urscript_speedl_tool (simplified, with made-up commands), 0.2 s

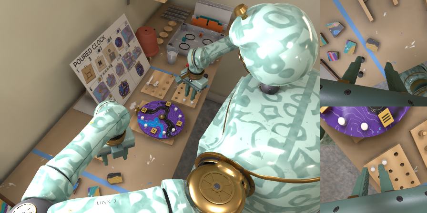R 200 790 771, 1 100 1, -73 0 68, 21. L -81 710 399, -1 100 1, 92 1 39, 50. Base. Camera 867, 6 75 66, 100 -9 0

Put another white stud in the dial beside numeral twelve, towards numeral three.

right: speedl(in_tool([-0.083, -0.027, 0.099, -0.02, 0.00, -0.02]), a=5)
right: rq_move(206)
left: speedl(in_tool([0.000, 0.000, 0.000, 0.00, 0.00, 0.00]), a=5)
left: rq_move(139)
set_base([0.000, 0.000, 0.00])
